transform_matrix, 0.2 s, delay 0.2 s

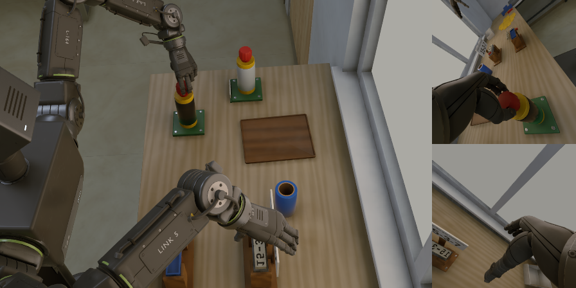R 557 -114 375, 0 0 -100, 100 0 0, 81, tips 13 -10 103, 18 89 104, 3 90 105, -11 90 102, -24 88 86. L 322 482 171, 1 0 -100, -45 89 0, 29, tips 15 -19 104, 21 -61 105, 4 -60 105, -8 -34 49, -18 -34 44. Base. Camera 552 -570 1239, -9 61 -78, 100 5 -7
right matrix: 0.000 1.000 -0.002 0.557 1.000 0.000 -0.002 -0.114 -0.002 -0.002 -1.000 0.375; gripper: 0.081; thumb: 0.013 -0.010 0.103; index: 0.018 0.089 0.104; middle: 0.003 0.090 0.105; ring: -0.011 0.090 0.102; little: -0.024 0.088 0.086
left matrix: -0.893 -0.450 0.005 0.322 -0.450 0.893 0.004 0.482 -0.007 0.001 -1.000 0.171; gripper: 0.029; thumb: 0.015 -0.019 0.104; index: 0.021 -0.061 0.105; middle: 0.004 -0.060 0.105; ring: -0.008 -0.034 0.049; little: -0.018 -0.034 0.044
base: 0.000 0.000 0.000

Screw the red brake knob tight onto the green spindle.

right matrix: 0.000 1.000 -0.002 0.557 1.000 0.000 0.000 -0.115 0.000 -0.002 -1.000 0.375
left matrix: -0.954 0.301 -0.005 0.321 0.301 0.954 0.004 0.483 0.006 0.003 -1.000 0.171; gripper: 0.014; thumb: 0.015 -0.048 0.093; index: 0.019 -0.044 0.101; middle: 0.005 -0.045 0.100; ring: -0.008 -0.035 0.047
